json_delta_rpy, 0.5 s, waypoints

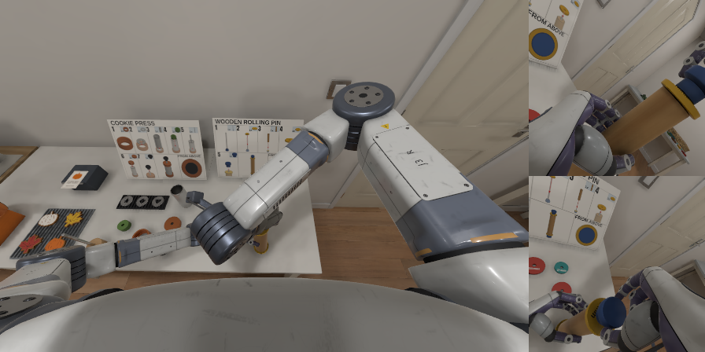R 303 13 298, 0 -1 -100, 80 -61 0, 27, tips 15 19 124, 15 76 125, 6 45 63, -10 43 56, -22 42 51. L 309 12 161, -50 -86 -4, -86 50 -2, 40, tips 15 -15 124, 21 -70 126, 4 -71 124, -11 -71 121, -28 -68 109. Base. Head 0 54. Camera 122 0 767, 58 0 -81, 0 -100 0

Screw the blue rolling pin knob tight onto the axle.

{"right": {"position": {"x": 0.2, "y": 0.5, "z": 0.3}, "rotation": {"roll": 1.0, "pitch": 1.4, "yaw": 48.4}, "grip": 0.32, "thumb": {"thumb_x": -0.2, "thumb_y": -3.5, "thumb_z": 0.1}, "index": {"index_x": 0.1, "index_y": 1.4, "index_z": -0.1}, "middle": {"middle_x": 0.0, "middle_y": -1.0, "middle_z": 2.0}, "ring": {"ring_x": -0.3, "ring_y": -0.7, "ring_z": 0.2}, "little": {"little_x": 0.0, "little_y": -1.0, "little_z": 1.0}}, "left": {"position": {"x": 0.5, "y": 1.1, "z": -2.3}, "rotation": {"roll": 0.3, "pitch": 0.2, "yaw": 0.1}, "grip": 0.26, "thumb": {"thumb_x": -0.5, "thumb_y": -33.4, "thumb_z": -8.8}, "index": {"index_x": -0.4, "index_y": 13.6, "index_z": -3.1}, "middle": {"middle_x": 0.7, "middle_y": 9.5, "middle_z": -3.5}, "ring": {"ring_x": 0.4, "ring_y": 3.7, "ring_z": -0.8}, "little": {"little_x": -0.1, "little_y": 1.3, "little_z": -0.5}}, "base": {"forward": 0.0, "left": -0.1, "turn_left": 0.0}}
